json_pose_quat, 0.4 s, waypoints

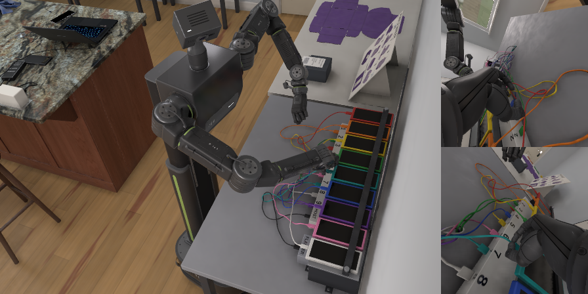R 475 150 102, 10 3 -99, -25 97 0, 0, tips 17 30 91, 16 44 92, 6 37 59, -8 34 53, -17 33 48. L 264 335 114, 37 4 -93, -19 98 -3, 13, tips 14 -22 90, 14 -58 92, 6 -37 63, -9 -34 56, -18 -33 50. Base. Camera 918 -864 1370, -49 51 -71, 79 60 -11
{"right": {"position": [0.475, 0.150, 0.102], "rotation": [0.052, -0.124, 0.991, 0.006], "gripper": 0.000, "thumb": [0.017, 0.030, 0.091], "index": [0.016, 0.044, 0.092], "middle": [0.006, 0.037, 0.059], "ring": [-0.008, 0.034, 0.053], "little": [-0.017, 0.033, 0.048]}, "left": {"position": [0.264, 0.335, 0.114], "rotation": [0.188, -0.095, 0.978, 0.001], "gripper": 0.013, "thumb": [0.014, -0.022, 0.090], "index": [0.014, -0.058, 0.092], "middle": [0.006, -0.037, 0.063], "ring": [-0.009, -0.034, 0.056], "little": [-0.018, -0.033, 0.050]}, "base": [0.000, 0.000, 0.000]}

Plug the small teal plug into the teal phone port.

{"right": {"position": [0.483, 0.151, 0.101], "rotation": [0.054, -0.123, 0.991, 0.007], "thumb": [0.017, 0.047, 0.080], "index": [0.020, 0.027, 0.080], "middle": [0.006, 0.037, 0.055], "ring": [-0.008, 0.034, 0.049], "little": [-0.017, 0.033, 0.044]}, "left": {"position": [0.265, 0.336, 0.114], "rotation": [0.187, -0.095, 0.978, 0.001], "index": [0.015, -0.058, 0.091], "middle": [0.006, -0.037, 0.062], "ring": [-0.009, -0.033, 0.056], "little": [-0.017, -0.033, 0.050]}}
